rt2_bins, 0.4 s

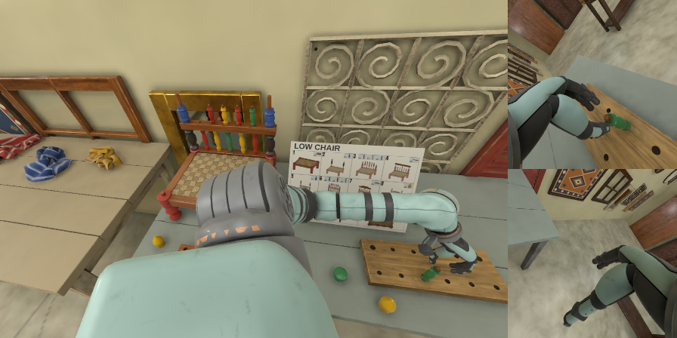R 535 -212 398, -1 0 -100, 100 0 -1, 81, tips 13 -10 103, 18 89 104, 3 90 105. L 519 229 130, 0 0 -100, -83 55 0, 31, tips 13 -18 105, 20 -61 106, 5 -61 105. Base. Head 81 43. Camera 43 83 711, 6 72 -69, 99 -15 -7

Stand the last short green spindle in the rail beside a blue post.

0 128 128 128 128 128 128 0 128 128 128 128 128 128 128 128 128 127 128 96 130 128 126 157 128 128 128 128 128 128 128 128 128 128 128 128 128 128
